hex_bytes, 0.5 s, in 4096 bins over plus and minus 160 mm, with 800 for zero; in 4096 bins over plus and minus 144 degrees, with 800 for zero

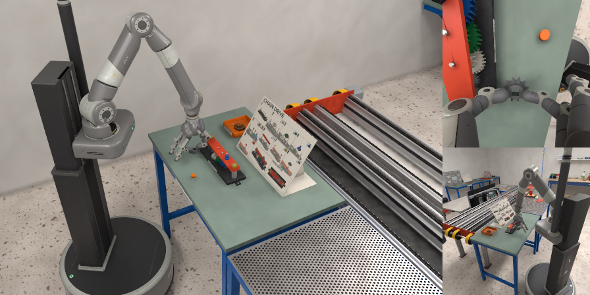R -132 1283 1691, 0 100 0, -89 0 -46, 24, tips 0 -26 158, 30 103 172, 0 21 160, -30 106 171. Base. Camera 1352, 0 60 80, 100 0 0

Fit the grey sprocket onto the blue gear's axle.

C544DD5A48007FD7FFF088008008008007C681080080080080078883E800800800
